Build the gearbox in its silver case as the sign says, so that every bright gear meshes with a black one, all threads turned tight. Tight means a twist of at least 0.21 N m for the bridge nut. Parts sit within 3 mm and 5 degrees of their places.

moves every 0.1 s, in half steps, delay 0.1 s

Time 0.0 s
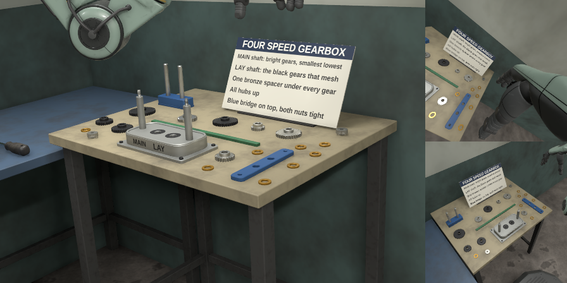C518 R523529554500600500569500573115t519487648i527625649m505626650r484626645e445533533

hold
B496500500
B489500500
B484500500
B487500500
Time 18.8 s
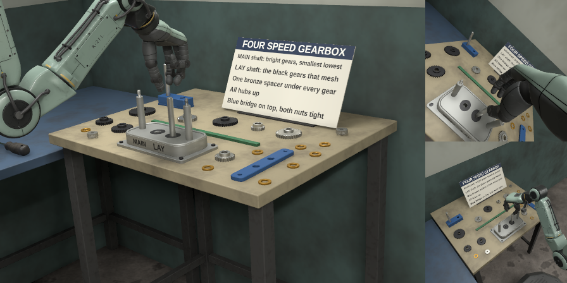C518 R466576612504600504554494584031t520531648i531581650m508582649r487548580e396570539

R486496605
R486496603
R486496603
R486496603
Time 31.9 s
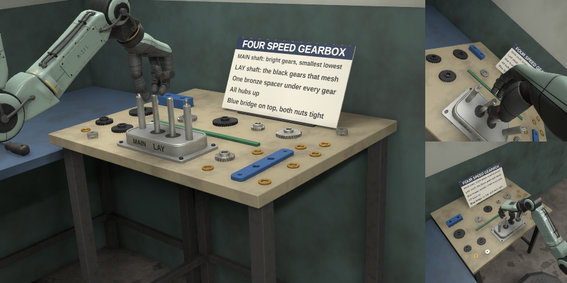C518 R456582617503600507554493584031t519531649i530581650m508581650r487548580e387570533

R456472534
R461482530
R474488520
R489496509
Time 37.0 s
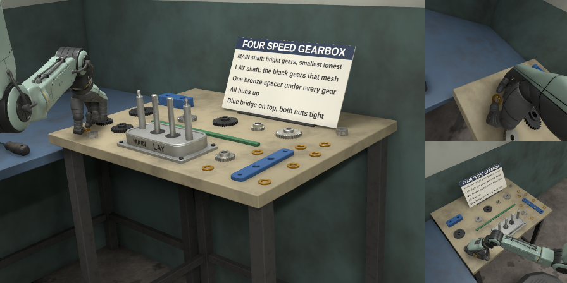C518 R401620658488599503522500598013t522533629i523578630m508552590r487548580e389570542

Rt500502500i501495500
Rt500498500i500499500r500500499
Rt500500499i500498499m500500498r500500498
Rt500503498i500497498m500499496r500500496
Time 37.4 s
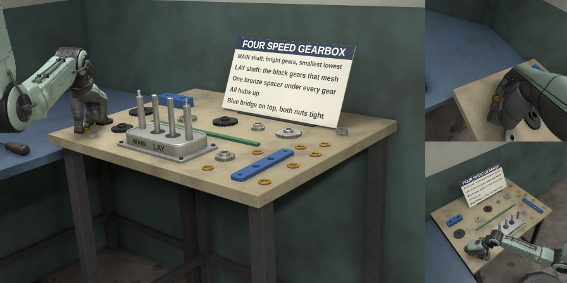C518 R401620658488599503522500598011t522534629i524575631m508552590r487548580e389570542

Rt500502499i500498499
Rt501504499i501496499m500500496r500500496
Rm500500496r500500497
Rt501504498i501495498m500500496r500500497
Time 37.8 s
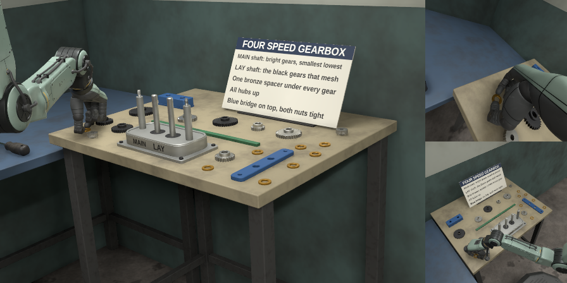C518 R401620658488599503522500598010t522535629i524576630m508552585r487549576e389570542

Rt500504498m500500496r500501497
hold
Rm500500496r500501497
R500498500
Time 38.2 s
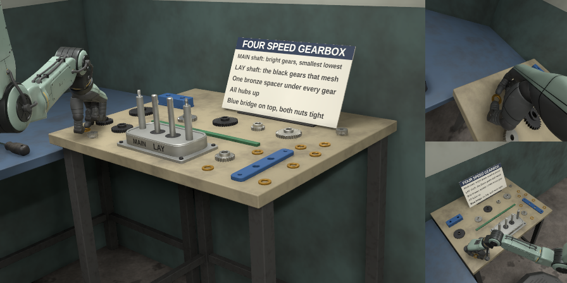C518 R401620658488599503522500598010t523535629i524576631m508552580r487550571e389570542

R500494500m500501497r500501497
R500488500
R504476496
R511462491m500501499r500501499
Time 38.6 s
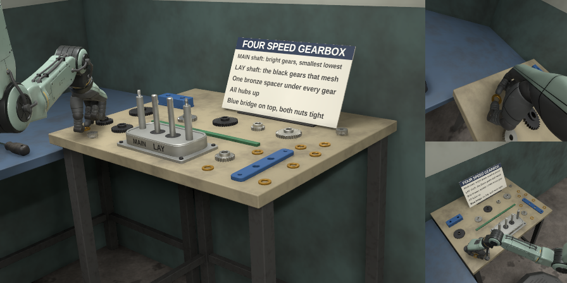C518 R401619658488599503522500598010t523535629i524575631m508553576r487551568e389570542

R532450477
R556442461500498500500
R567440450500496500500
R572440447498496502500
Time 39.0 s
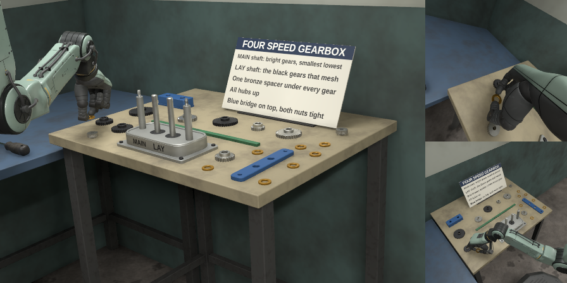C518 R408609653488599503521499598011t523535629i524575631m508554575r487551567e389570540

R574440447498496502500
R576440447
R576440447498496500500
R576440447498496502500
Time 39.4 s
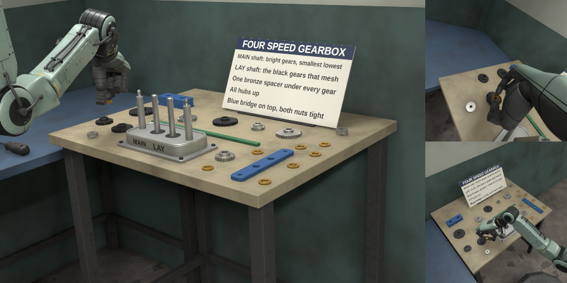C518 R424595641487599503519499598011t523535629i524575631m508554575r487552567e391570539

R576440447498496502500
R576442445498496500500
R580452444498496500500
R580468442498496502500
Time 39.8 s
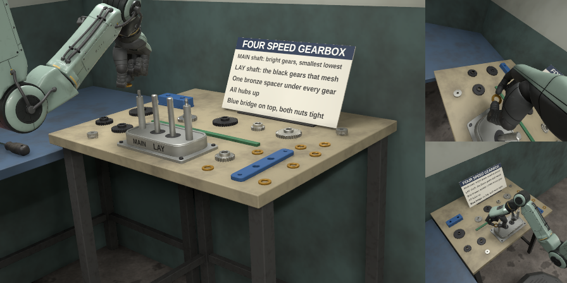C518 R440582629486599503516499599011t523535629i524575631m508554575r487552567e397569543

R571492449
R558516460498498500500
R535530475
R511530491
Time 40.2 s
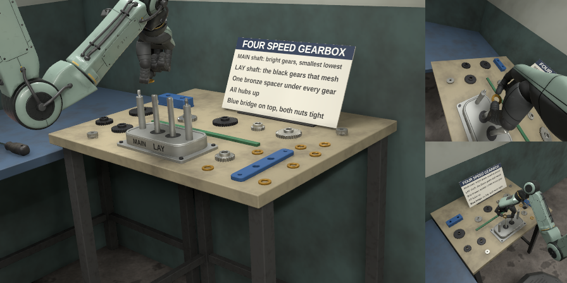C518 R456580618485599502513500599011t523535629i524575631m508554575r487552567e404568544

R500520500
R500506502500500500500
R500500500
hold
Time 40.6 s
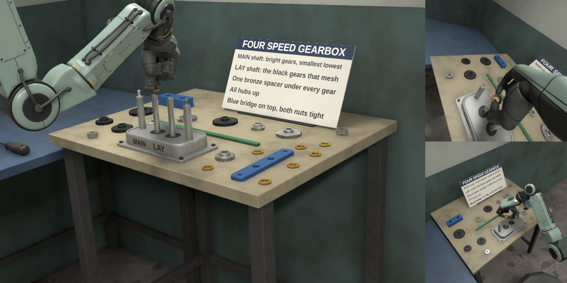C518 R457584617485599502513500599011t523535629i524575631m508554575r487552567e403569543

hold
hold
hold
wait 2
R500510500
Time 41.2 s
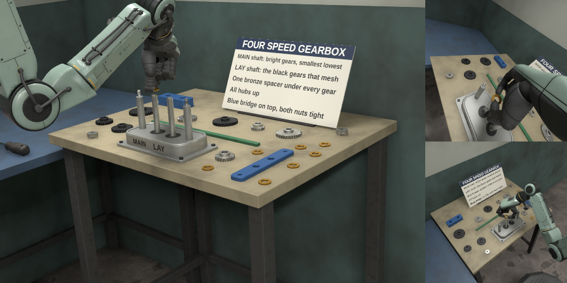C518 R457584617485599502513500599011t523535629i524575631m508554575r487552567e403569543

R500520500
R500522498
R502522498
R502530500
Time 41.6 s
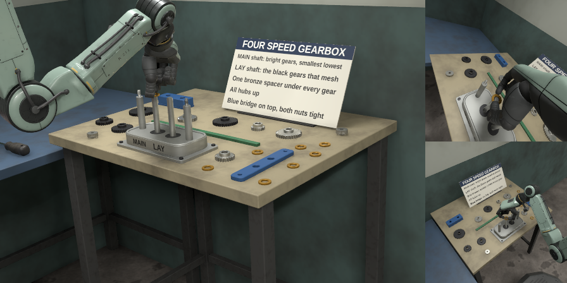C518 R457589616485599502513500599011t523535629i524575631m508554575r487552567e401569542

R500542500
R498554500
R498558500
R500558500
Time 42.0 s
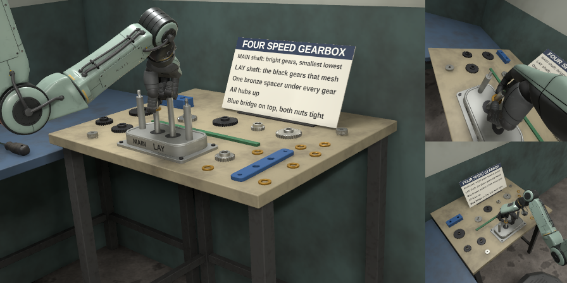C518 R457598617485599502513500599011t523535629i524575631m508554575r487552567e399569541

R500554500
R500540500
R500526500
R500512500
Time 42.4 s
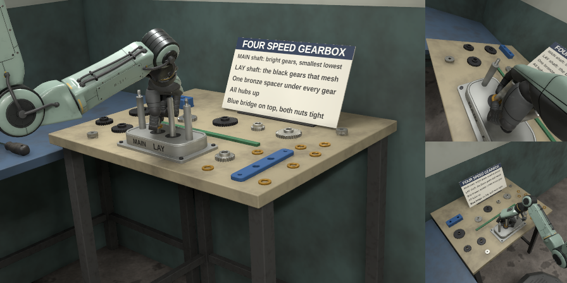C518 R457609617485599502513500599011t523535629i524575631m508554575r487552567e396570539

hold
hold
R500500500t500503499i500496499
R500502500t500501500i500499500
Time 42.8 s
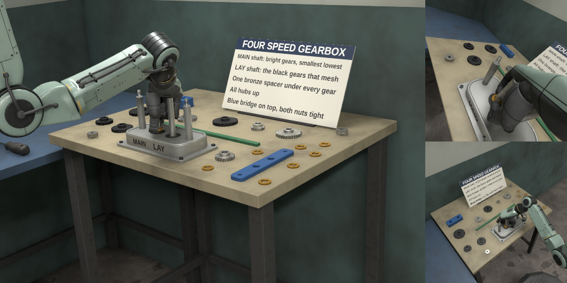C518 R457610617485599502513500599011t523535629i524575631m508554575r487552567e396570539

Rt500499500i500501500
R500498500
Rt500499500i500502500
Rt500496500i499505500m500499506r500498505
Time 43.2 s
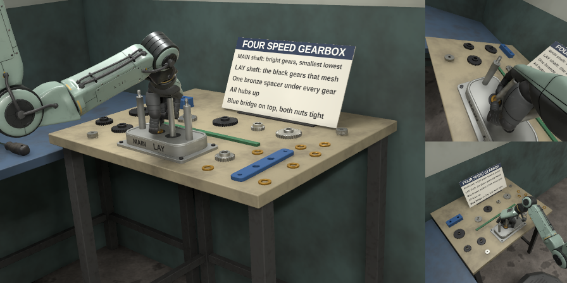C518 R457610617485599502513500599012t522534629i524576631m508554575r487552567e396570539

Rt500497500i499505500m500499507r500499506
Rm500500507r500499506
R500498500m500500507r500499506
R500482500r500498505
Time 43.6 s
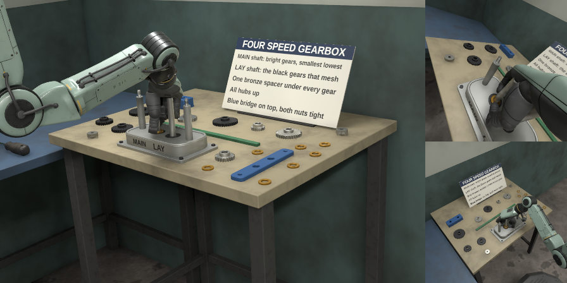C518 R457610617485599502513500599017t522531629i523581631m508553583r487550574e396570539

R500460500m500499504r500499503
R500440500m500500502
R500426500r500500501
R500420500
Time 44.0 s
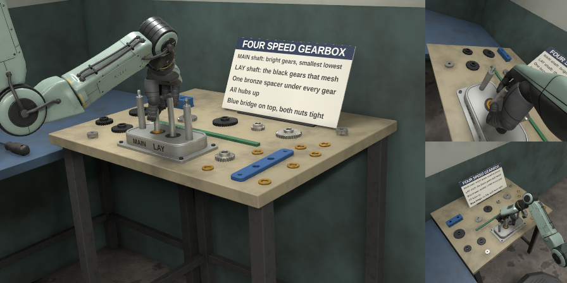C518 R457599617486599502513500599017t522531629i523582631m508552588r487548578e397570539

R502420496r500500501
R514430479m500500501
R528444457
R543462432500502500500
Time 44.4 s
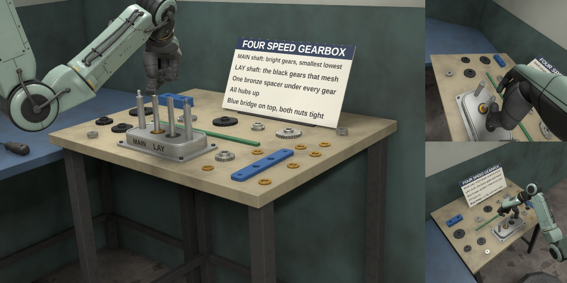C518 R459583613486599502513500599017t522531629i523582631m508553589r487548579e403569543

R553480415498504500500
R557494407498504500500
R560506405498504500500
R557524409498504500500r500500501
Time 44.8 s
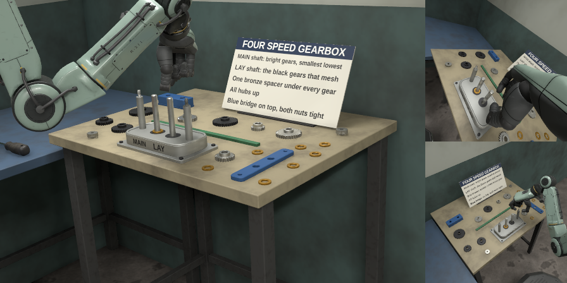C518 R471579594486599503516499599017t522531629i523582631m508553589r487548579e408568540

R553540415498504498500
R548558422
R543574430498504498500
R541580436
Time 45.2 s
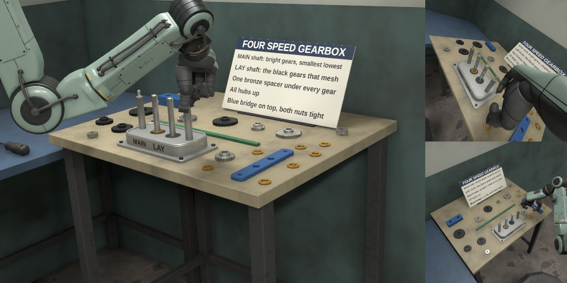C518 R483591575487599504520499598017t522531629i523582631m508553589r487548580e410568535

R538580441496504498500
R532572461
R524560482498502498500
R518548500
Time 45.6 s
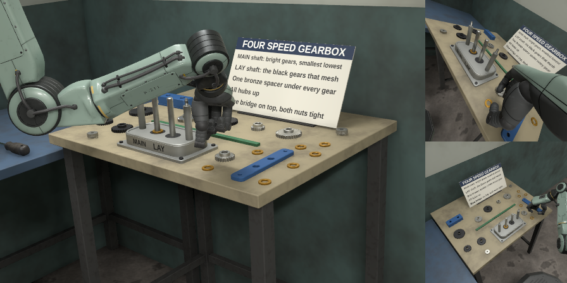C518 R489605566487599503521500598017t522531629i523582631m508553589r487548580e411568533

R511536511
R505518511
hold
R500500500
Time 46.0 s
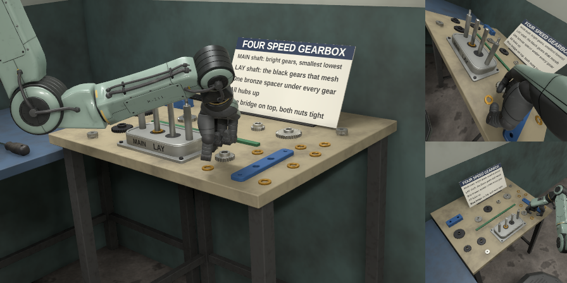C518 R492611567488599502522500598017t522531629i523582631m508553589r487548580e412567533

hold
R498502502
R493512507
R489522511
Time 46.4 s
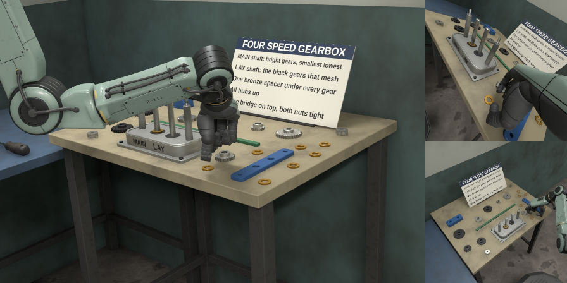C518 R491612567488599502522500598017t522531629i523582631m508553589r487548580e412567533

R489530511
R491534509
R493530505
R498520502
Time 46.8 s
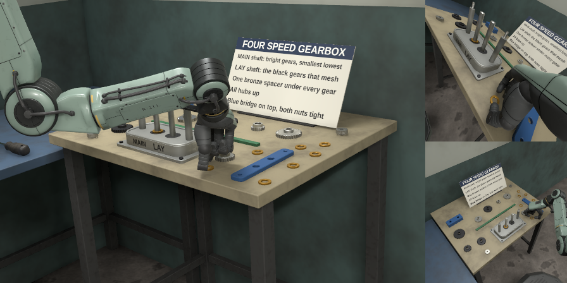C518 R489619570488599502522500598017t522531629i523582631m508553589r487548580e409568534

R500508500
hold
hold
Rt500504500i501496500
Rt500505500i501495500
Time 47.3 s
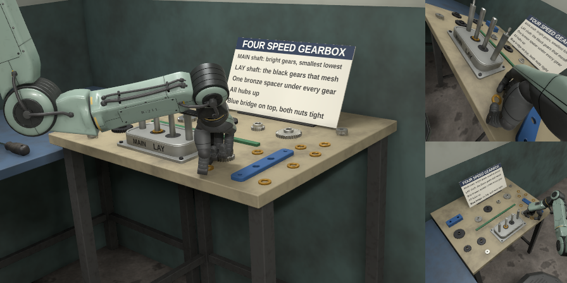C518 R489620570488599503522500598017t522531629i523581631m508553589r487548580e408568534

Ri501495500
Ri500495500
Rt500497500i499500500
Rt500500499i500498499m500500499r500500499
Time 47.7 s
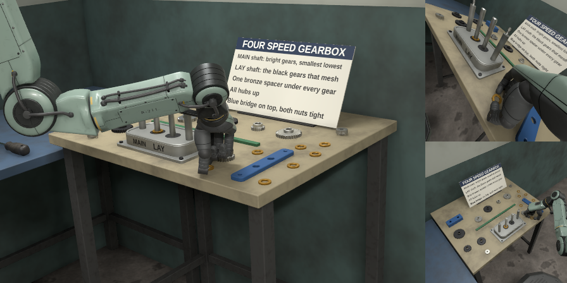C518 R489620570488599503522500598011t522535629i524576631m508553589r487548580e408568534

Rt500502498i501496498m500500496r500500496
Rt500504498i501495498
Rt500504499m500500496r500500496
Rt500503499m500500496r500500497
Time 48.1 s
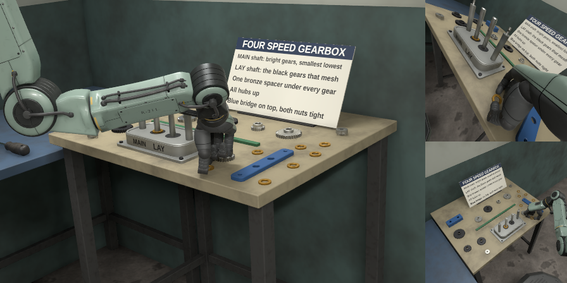C518 R489620570488599502522500598011t522534628i524576630m508553586r487548576e408568534

Rt500501499i500497499m500500496r500500497
Rm500500496r500501497
Rm500500499
Rr500501500
R500500500
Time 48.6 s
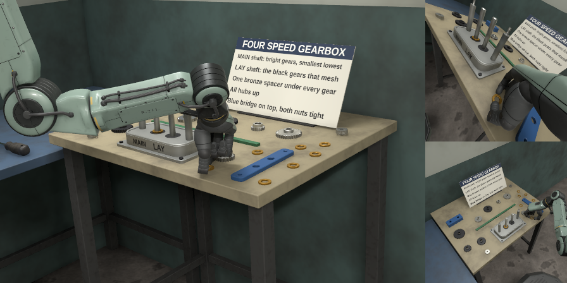C518 R489620570488599502522500598011t522534629i524576630m508553581r487549572e408568534

R500496500
R500492500
R500482500
R500470502
R495450510
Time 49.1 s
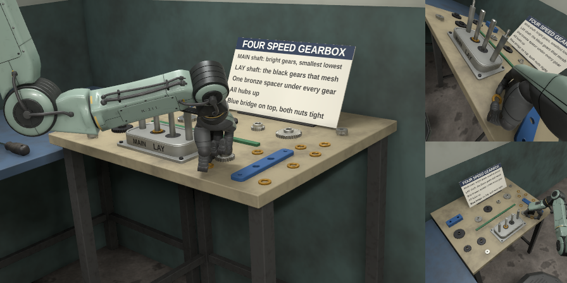C518 R489617570488599502522500598011t522534629i524576631m508553581r487550573e409568534

R490428519500498502500
R483412526500496502500
R481406532502496502500
R478408538502496502500t500502499i501496499r500500499
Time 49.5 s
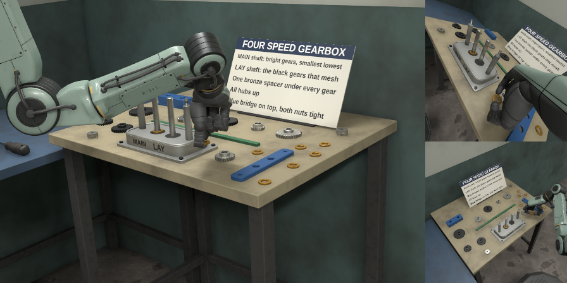C518 R487603573488599502520500598011t522534629i524576631m508553581r487550573e410568535

R475410546500494502500t500503499m500500499
R468422557500494504500i501495498m500501498r500501498
R459440568502496504500m500501497r500501497
R454458580502496502500t500504498m500501497r500501497
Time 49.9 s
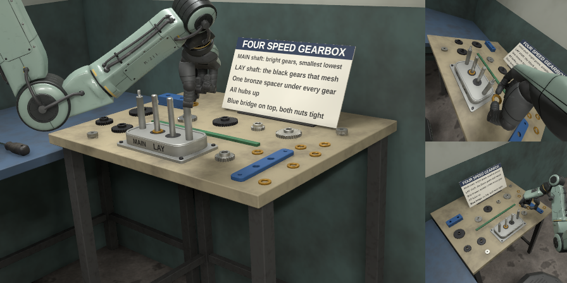C518 R481584584487599502517501599011t522535629i524576631m508553580r487550571e413567538

R449476585502496502500m500500497
R454494580502496502500m500500498r500501498
R461514564
R476526542502498502500
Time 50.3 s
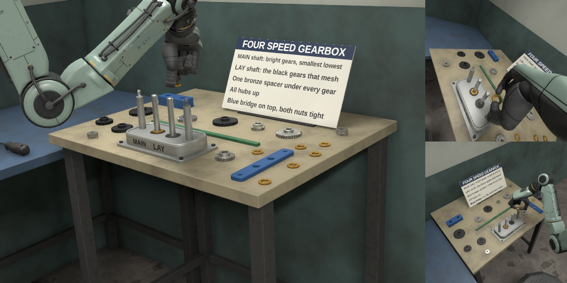C518 R471578601486599501514501599011t522535629i524576631m508554576r487551568e412567543

R490532517
R498526504
R500512500t500502499i500497499r500500501
Rt500501499m500500502r500499502
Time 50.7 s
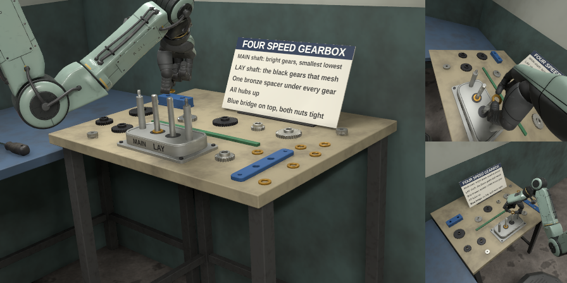C518 R467584607485599502513500599011t522535629i524576631m508554576r487552567e408568543

Rm500499504r500498504
Rm500499504
R500506500m500499503r500499503
R500516500
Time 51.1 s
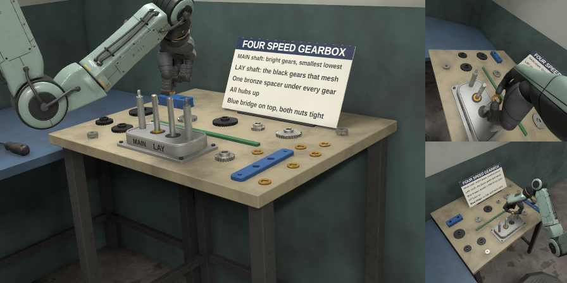C518 R467584607485599502513500599011t522534629i523576631m508553580r487550571e408568543

R500520500
R500520500
R500526500
R500538500
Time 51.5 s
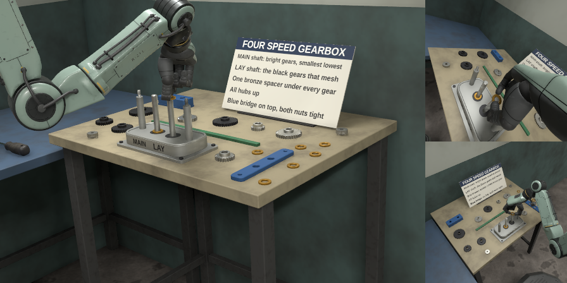C518 R468589607485599502513500599010t522535629i524575631m508552581r487550572e406568542

R500548500
R500556500
R500560500
R500558500
